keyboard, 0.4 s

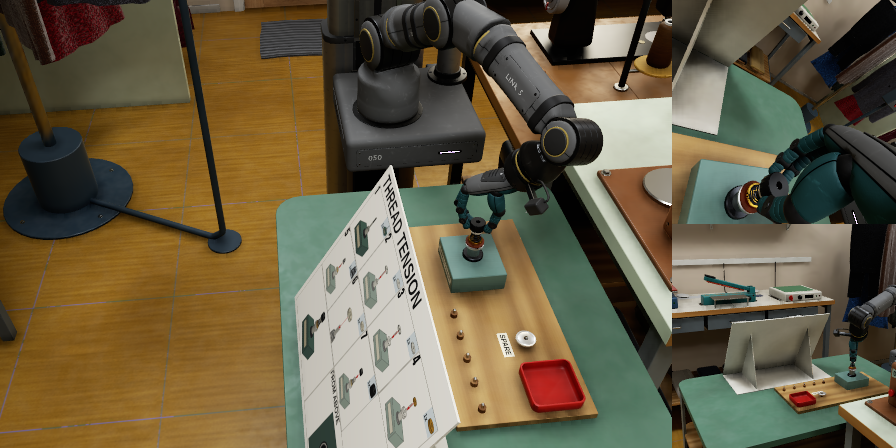R 214 720 794, 0 100 1, -85 0 53, 20, tips 13 21 105, 20 53 106, 6 54 106. Base. Camera 840, -1 67 74, 100 2 0

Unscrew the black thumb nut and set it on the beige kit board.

> a1 s1 q45 x16 thumb 0 4 -1 index 0 -2 0 middle -1 -3 -1
